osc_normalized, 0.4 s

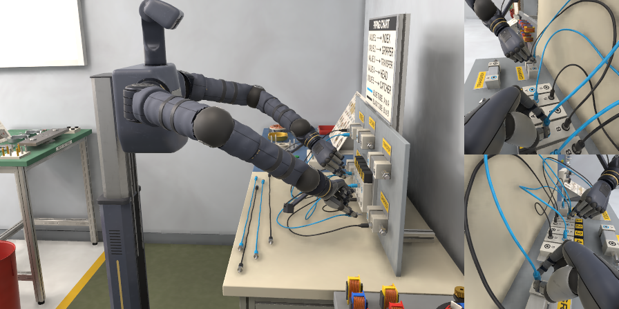R 663 -207 89, 76 0 -65, 0 100 0, 0, tips 13 37 124, 17 59 126, 7 45 63, -11 43 56, -22 42 51. L 663 44 128, 76 0 -65, 0 100 0, 0, tips 12 -36 125, 17 -57 127, 7 -45 63, -10 -43 56, -22 -42 51. Base. Camera 473 -1475 604, -12 96 -26, 99 11 -3

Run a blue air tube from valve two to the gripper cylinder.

[0.034, 0.003, -0.014, -0.001, -0.004, 0.005, 1.00, -0.003, -0.010, 0.003, -0.005, 0.015, 0.006, -0.006, -0.006, 0.015, 0.001, -0.008, 0.012, 0.002, -0.004, 0.006, 0.032, -0.007, -0.021, 0.000, 0.000, 0.000, 1.00, 0.008, 0.040, 0.013, -0.008, -0.047, 0.018, 0.000, 0.001, 0.007, 0.001, 0.004, 0.008, -0.002, 0.006, 0.004, 0.000, 0.000, 0.000]
